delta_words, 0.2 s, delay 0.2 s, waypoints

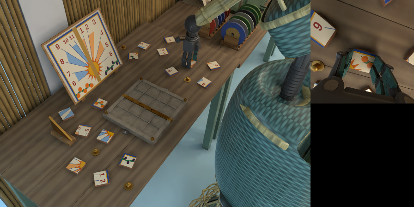R 185 1075 1282, 0 100 -1, 55 1 84, 56. Base. Camera 1095, 0 74 67, 100 0 0

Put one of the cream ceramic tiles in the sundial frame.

R left 10 up 39 near 24 ccw 10 close 3 B500500499
